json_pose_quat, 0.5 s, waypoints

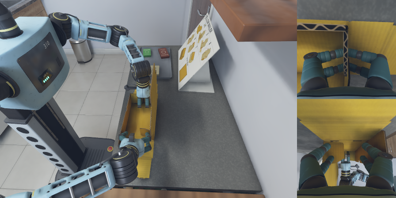R 458 -141 905, -2 77 -64, -100 -3 0, 72, tips 19 -44 131, 19 44 131, -19 44 131, -19 -42 132. L 460 92 856, 1 -1 -100, -3 100 -1, 0, tips 18 6 107, 19 -7 107, -19 -4 105, -19 8 105. Base. Camera 564 -476 1494, -10 69 -72, 99 11 -4
{"right": {"position": [0.458, -0.141, 0.905], "rotation": [0.295, -0.650, 0.632, 0.302], "gripper": 0.072, "thumb": [0.019, -0.044, 0.131], "index": [0.019, 0.044, 0.131], "middle": [-0.019, 0.044, 0.131], "ring": [-0.019, -0.042, 0.132]}, "left": {"position": [0.460, 0.092, 0.856], "rotation": [0.005, -0.017, 1.000, -0.004], "gripper": 0.000, "thumb": [0.018, 0.006, 0.107], "index": [0.019, -0.007, 0.107], "middle": [-0.019, -0.004, 0.105], "ring": [-0.019, 0.008, 0.105]}, "base": [0.000, 0.000, 0.000]}

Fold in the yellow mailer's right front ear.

{"right": {"position": [0.427, -0.218, 0.910], "rotation": [0.294, -0.650, 0.632, 0.303], "ring": [-0.019, -0.044, 0.132]}, "left": {"position": [0.459, 0.091, 0.849], "rotation": [0.002, -0.017, 1.000, -0.003], "thumb": [0.018, -0.003, 0.101], "index": [0.019, 0.006, 0.097], "middle": [-0.019, 0.005, 0.098], "ring": [-0.019, -0.004, 0.098]}}
